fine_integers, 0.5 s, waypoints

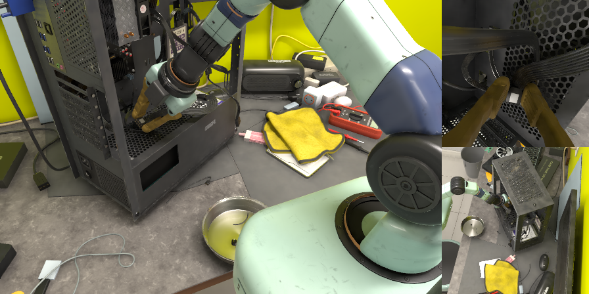R 476 184 180, 40 43 -80, -73 -37 -57, 17. Camera -61 265 564, 69 -32 -65, -39 -92 3
47587,18366,18024,-21871,12446,-1905,1665

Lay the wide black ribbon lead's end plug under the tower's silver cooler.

47643,18374,18030,-21877,12439,-1912,2974
